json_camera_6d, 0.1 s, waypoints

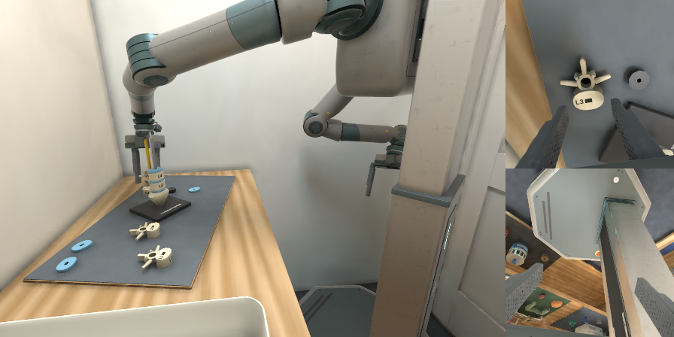R 527 109 998, -28 95 -15, 70 9 -71, 128. L -390 43 938, 2 99 11, 100 -1 -6, 60. Base. Camera 1192, -2 -95 -31
{"right": {"position": [0.527, 0.109, 0.998], "rotation": [0.660, 0.300, 0.689, 0.698, 0.094, -0.709], "gripper": 0.128}, "left": {"position": [-0.390, 0.043, 0.938], "rotation": [0.057, -0.108, 0.992, 0.998, -0.010, -0.059], "gripper": 0.060}, "base": [0.000, 0.000, 0.000]}

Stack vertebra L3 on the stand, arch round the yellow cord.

{"right": {"position": [0.527, 0.108, 0.998], "rotation": [0.664, 0.302, 0.684, 0.692, 0.097, -0.715], "gripper": 0.128}, "left": {"position": [-0.389, 0.042, 0.938], "rotation": [0.043, -0.114, 0.992, 0.999, -0.009, -0.045], "gripper": 0.060}, "base": [0.000, 0.000, -0.001]}
